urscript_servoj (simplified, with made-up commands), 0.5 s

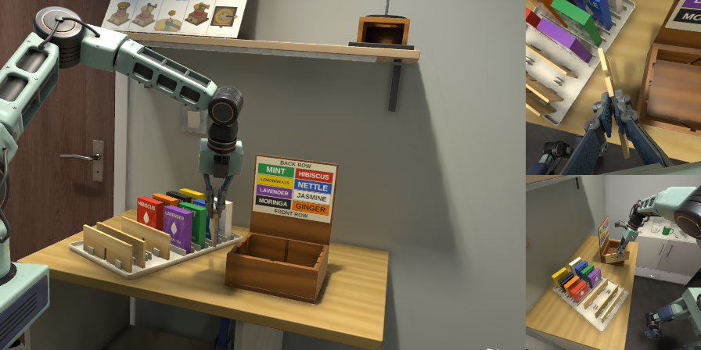R joints 1 45 -71 102 -111 -73 -105, 441 -347 175, 37 8 -93, 19 -98 -1, 6. Torso joints 373. Base. Camera -654 -468 503, 98 1 -21, 3 -100 8
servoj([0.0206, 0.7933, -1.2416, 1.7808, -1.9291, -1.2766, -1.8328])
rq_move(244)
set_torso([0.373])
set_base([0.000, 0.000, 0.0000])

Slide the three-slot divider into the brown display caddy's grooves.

servoj([0.2532, 0.9446, -1.2218, 1.5033, -1.8535, -1.2789, -1.4897])
rq_move(255)
set_torso([0.374])
